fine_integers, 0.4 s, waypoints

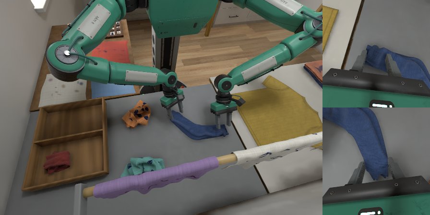R 480 -98 43, 43 19 -89, 41 -91 1, 57. L 597 107 54, 62 2 -79, 5 -100 1, 47. Base. Camera 826 -283 719, -50 15 -85, 24 97 3
48037,-9810,4325,-28948,-6274,-7165,5670,59729,10749,5433,-29620,-741,-10222,4674,0,0,0

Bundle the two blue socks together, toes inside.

47813,-9983,5517,-28686,-6708,-7351,6879,60020,12937,8036,-29658,-4090,-7381,5794,4,-1,0
